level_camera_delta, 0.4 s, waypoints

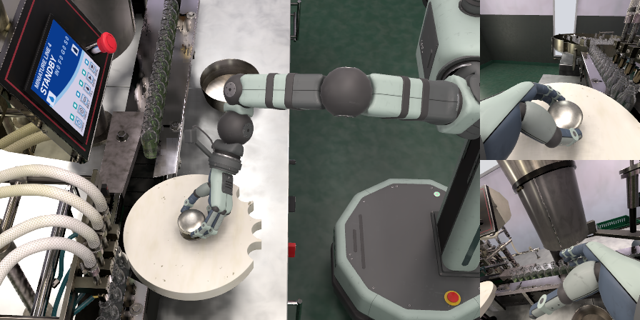R -7 988 1277, -30 36 -88, -95 2 33, 81, tips 13 -10 103, 18 89 104, 3 90 105, -11 90 102. L -119 1136 734, -69 65 -32, -42 0 91, 45, tips 14 -9 104, 20 -70 105, 5 -64 104, -9 -36 47. Camera 1358, -2 79 61, 100 2 0

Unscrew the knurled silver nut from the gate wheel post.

R499501500500500500500 L498499499499471500485t501476496i498516498m501505499r500500500
